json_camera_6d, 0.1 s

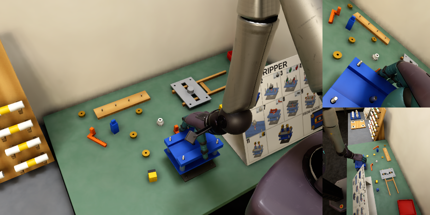R 97 103 867, -2 69 72, -51 -62 59, 96, tips 15 -17 121, 21 103 125, 4 99 126, -12 99 123, -28 97 106. Camera 807, 0 -68 -73
{"arm": {"position": [0.097, 0.103, 0.867], "rotation": [-0.858, 0.360, -0.366, -0.514, -0.623, 0.590], "gripper": 0.096, "thumb": [0.015, -0.017, 0.121], "index": [0.021, 0.103, 0.125], "middle": [0.004, 0.099, 0.126], "ring": [-0.012, 0.099, 0.123], "little": [-0.028, 0.097, 0.106]}}

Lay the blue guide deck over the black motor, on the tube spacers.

{"arm": {"position": [0.098, 0.104, 0.867], "rotation": [-0.857, 0.361, -0.367, -0.515, -0.619, 0.593], "gripper": 0.096, "thumb": [0.016, -0.020, 0.120], "index": [0.021, 0.111, 0.121], "middle": [0.004, 0.107, 0.125], "ring": [-0.012, 0.107, 0.121], "little": [-0.028, 0.104, 0.102]}}
